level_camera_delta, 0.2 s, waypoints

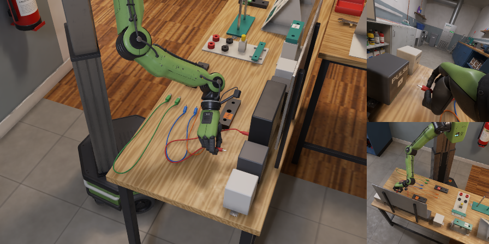R 109 990 852, 23 94 -26, -40 -15 -90, 0, tips 18 35 106, 20 56 108, 7 45 63, -10 43 56. Base. Camera 1042, 0 71 71, 100 0 0

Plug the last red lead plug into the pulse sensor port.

R505508499501502501501t501508496i500492496m500500500r500500500 B500500500
